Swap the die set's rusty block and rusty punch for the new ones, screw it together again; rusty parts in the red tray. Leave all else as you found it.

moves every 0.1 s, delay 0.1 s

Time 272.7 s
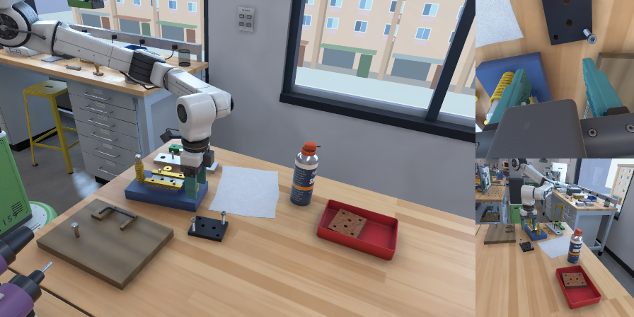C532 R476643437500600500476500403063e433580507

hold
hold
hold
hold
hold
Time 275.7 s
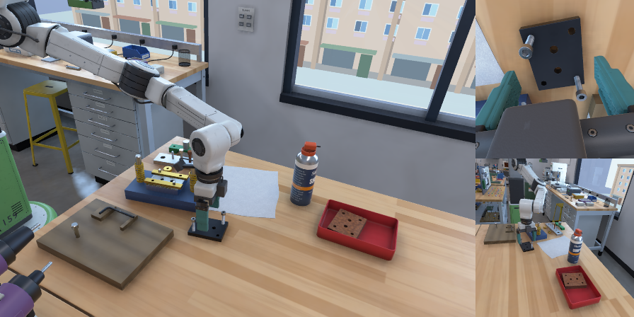C532 R486659427499600500476500403088e431584487

hold
hold
R500510499
R500521499500501499500
R499526499
R499522499
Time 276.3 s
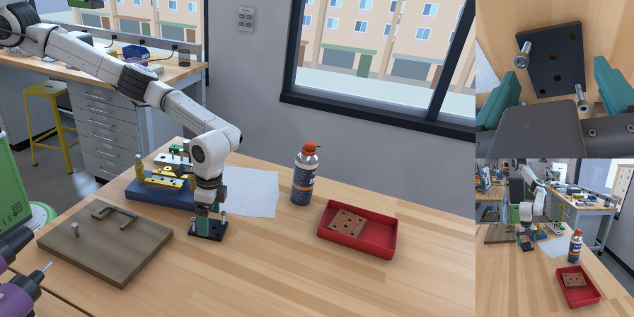C532 R486665427500600500475500403088e430586485

R500513499
hold
hold
R499499500500500500475
hold
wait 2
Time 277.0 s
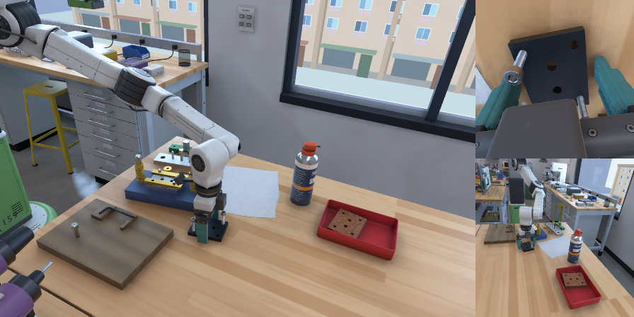C532 R486669427500600500475500403088e429588483

hold
hold
R500500500
hold
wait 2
R500489500
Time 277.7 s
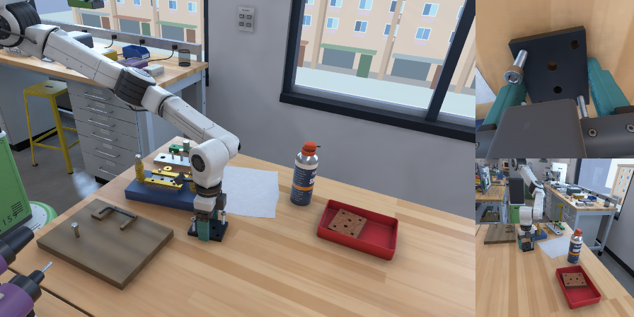C532 R486669427500600500475500403072e429588483

R500478500
R500469500499500500500e507486514
R499466502
R494464507
R488464513
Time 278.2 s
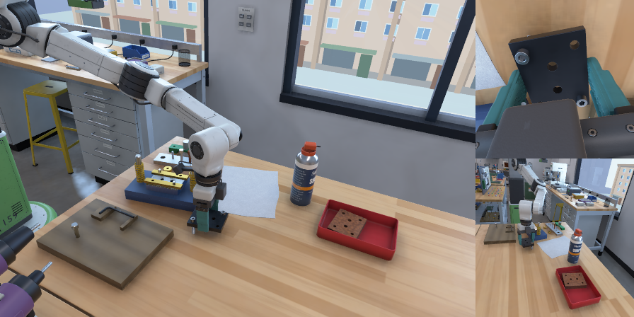C532 R485659427500600500475500403072e431584488

R479461523
R472458530e500492552
R469457534e497490553
R468457534e495489549
R467457535e492489547
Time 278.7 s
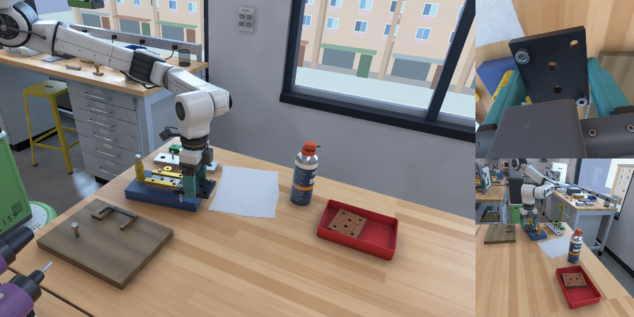C532 R474640439501600500475500403072e432580511

R467460535e490490543
R467479536e485499541
R467503535e480510539
R471527531500499501500e477521533
R477539524e476525526
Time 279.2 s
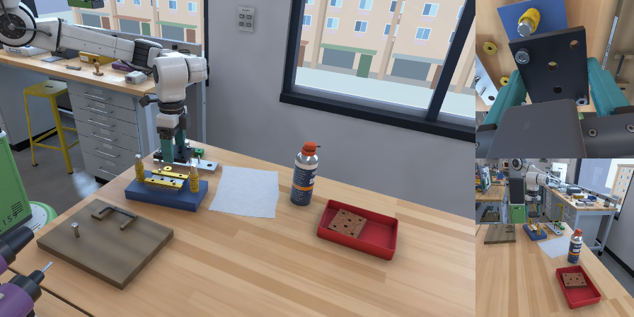C532 R458628458501600500475500403072e426579534

R483536517e480522517
R489524511500500500500e486514511
R494511506e494506505
hold
hold
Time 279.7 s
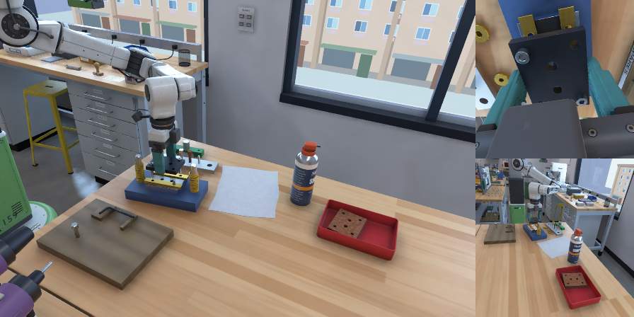C532 R450643467500600500476500403072e417588542

hold
hold
R500498500
R500500500
R500502500
R500503500
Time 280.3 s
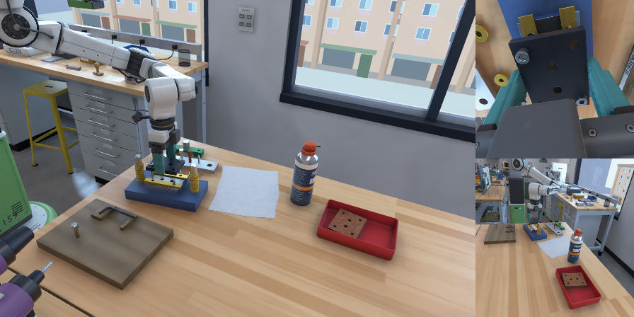C532 R450644467500600500476500403072e417588542

R500503500
R499503500
R499503500
R500504500
R500503500
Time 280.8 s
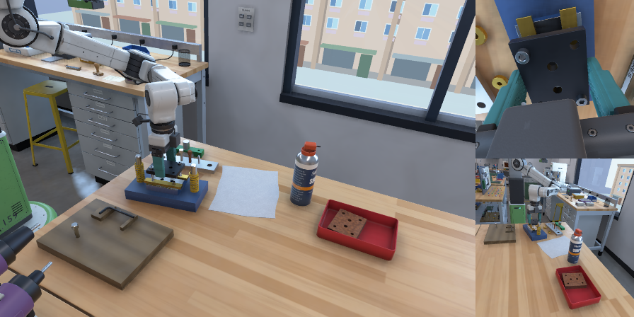C532 R450647467500600500476500403072e417590542

R500501500
hold
hold
hold
R499498500
